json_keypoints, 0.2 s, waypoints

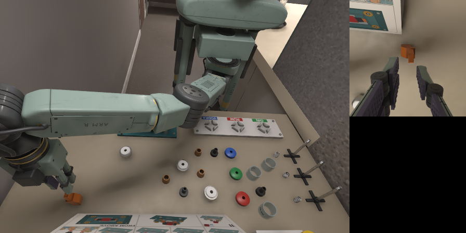R 682 -470 124, -1 0 -100, 8 -100 0, 25. Base. Camera 862 -238 571, -68 8 -73, 2 100 9
{"arm": {"points": [682.8, -470.4, 244.1, 679.8, -447.7, 124.2, 683.3, -492.2, 124.0]}, "base": [0.0, 0.0, 0.000]}

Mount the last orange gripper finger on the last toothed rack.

{"arm": {"points": [685.9, -473.9, 218.8, 684.6, -451.8, 98.8, 688.0, -496.3, 98.9]}, "base": [0.2, 0.5, 0.000]}
